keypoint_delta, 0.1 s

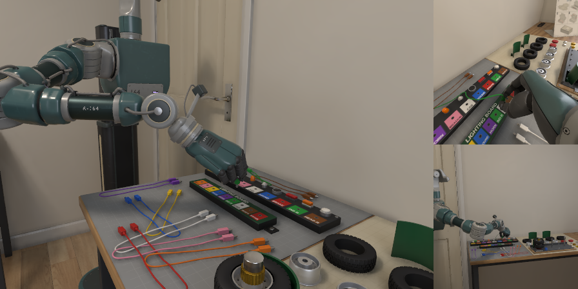R 52 201 587, 37 80 48, 79 0 -61, 0, tips 15 36 124, 16 56 126, 7 45 63, -10 43 56, -22 42 51. Base. Camera 293, 1 21 98, 100 -3 0

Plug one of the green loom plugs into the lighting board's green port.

R497521485501480528510480525t501513495i502487495m500500500r500500500l501499501 B500500500
